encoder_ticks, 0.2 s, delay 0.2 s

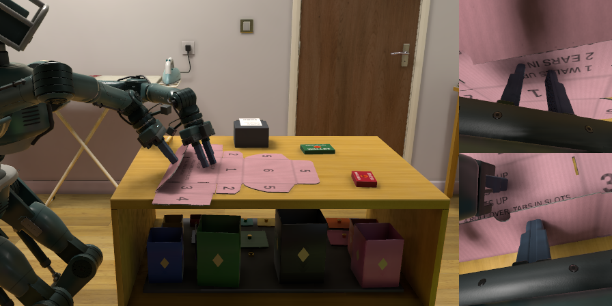R joints 111 20 -114 102 -112 64 -91, 543 -41 46, 59 3 -81, 4 -100 -1, 0. L joints 86 14 -84 64 -106 70 24, 640 25 18, 38 -19 -90, 47 88 1, 29. Torso joints 275. Base. Camera 830 -1386 483, -8 95 -29, 100 9 0
3310,2274,746,3211,772,2772,1008,0,3028,2202,1090,2777,843,2841,2320,29,275,0,0,2048

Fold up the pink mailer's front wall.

3283,2263,745,3151,797,2749,960,0,3013,2191,1081,2756,847,2839,2305,30,274,0,0,2048
